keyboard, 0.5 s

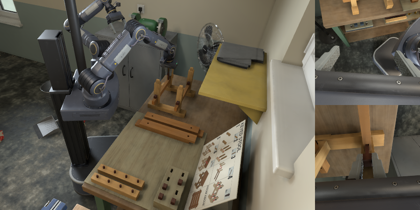R 121 769 1328, 9 97 24, -93 0 37, 17. L -232 553 1531, 47 79 -39, -63 0 -77, 110. Base. Camera 928, 3 62 78, 100 -5 0

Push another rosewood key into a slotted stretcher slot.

R> f29 w2 x17
